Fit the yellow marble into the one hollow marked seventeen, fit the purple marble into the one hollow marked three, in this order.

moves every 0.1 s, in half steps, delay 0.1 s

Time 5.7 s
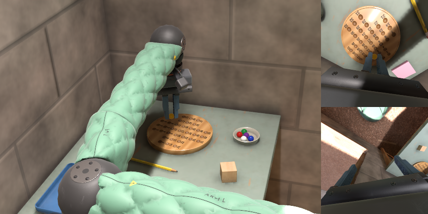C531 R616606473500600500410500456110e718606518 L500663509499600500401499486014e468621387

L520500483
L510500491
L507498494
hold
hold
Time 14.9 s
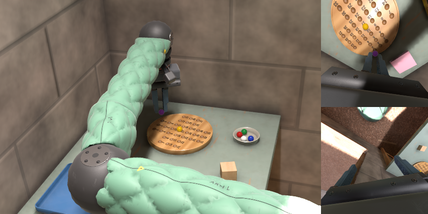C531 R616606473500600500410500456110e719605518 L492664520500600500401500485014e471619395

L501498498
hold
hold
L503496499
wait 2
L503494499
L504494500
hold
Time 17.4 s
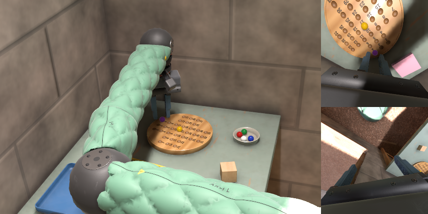C531 R616606473500600500410500456110e718605518 L492667520500600500401500485025e472621395

L514402487500500500540
L523398477500500500524
L530408471500500500511
L525432472e501472503
L519456480
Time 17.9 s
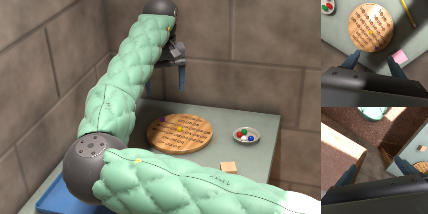C531 R616606473500600500410500456110e718605518 L497645515500600500401500485080e471612393

L509478489
hold
hold
L503496499
hold
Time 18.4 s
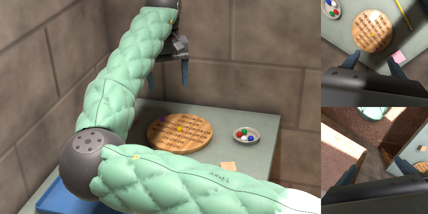C531 R616606473500600500410500456110e719605518 L498641514500600500401500485080e470609392

hold
hold
hold
hold
hold
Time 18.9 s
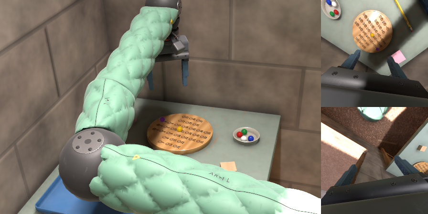C531 R616606473500600500410500456110e719605518 L498641514500600500401500485080e470609392

hold
hold
hold
hold
hold
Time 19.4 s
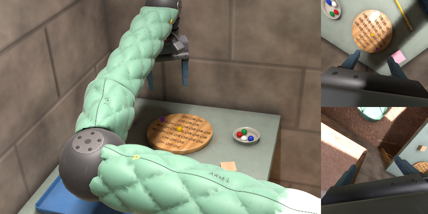C531 R616606473500600500410500456110e719605518 L498641514500600500401500485080e470609392

done
